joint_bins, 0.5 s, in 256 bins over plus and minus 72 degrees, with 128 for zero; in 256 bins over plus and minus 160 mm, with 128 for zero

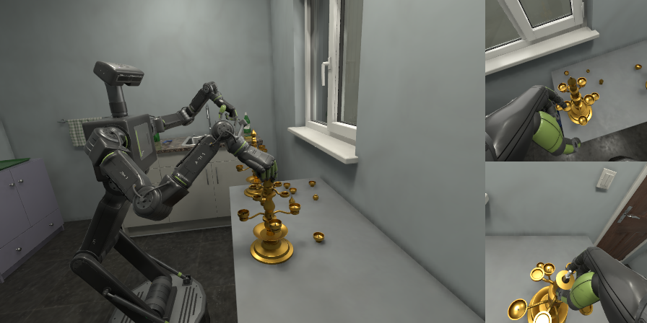R joints 49 38 -19 97 34 -92 57, 598 -310 283, 20 30 -93, 84 -53 1, 10, tips 15 29 124, 15 63 125, 7 45 63, -10 43 56, -22 42 51. L joints 91 62 -57 104 88 -91 57, 476 259 414, -12 -36 -92, -98 -11 17, 41, tips 15 -8 124, 15 -85 126, 6 -44 74, -10 -40 66, -21 -39 59. Torso joints 456. Base. Camera 494 -1057 572, 3 96 -28, 100 -6 -8

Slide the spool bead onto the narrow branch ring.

126 128 128 128 128 129 128 0 128 119 131 127 136 131 128 128 128 128 128 128 128 128 128 128 128 128 128 128 128 128 110 128 128 128 128 128 128 128 128 128 128 128 128 128 128 128 128 128 128 128
